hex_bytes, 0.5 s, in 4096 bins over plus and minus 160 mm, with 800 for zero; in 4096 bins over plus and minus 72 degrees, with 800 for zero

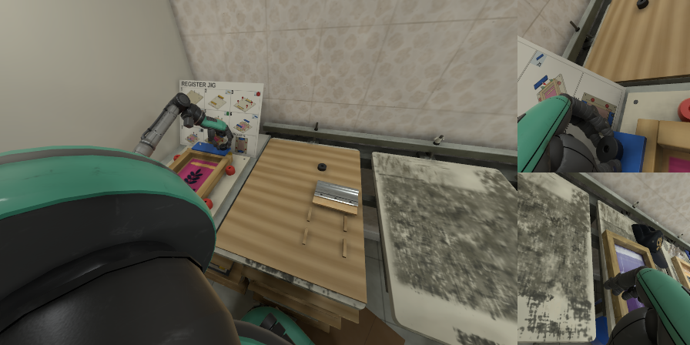R 537 335 -71, 4 100 1, 72 -4 69, 96, tips 15 -12 123, 21 106 124, 4 106 125, -13 107 122, -28 104 102. L -183 414 603, 1 100 0, -95 1 -32, 22, tips 17 -27 124, 23 -66 125, 5 -64 124, -10 -43 56, -22 -42 51. Base. Head 45 38. Camera 1287, -5 69 72, 100 8 0

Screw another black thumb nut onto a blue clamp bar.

7FE8047FD7F87FE80300080080080080080080080080080080080080080080080080C7F77B37F48036D2C6E86F9DE8D98177198477FB73F854800800800800800800800800800800800
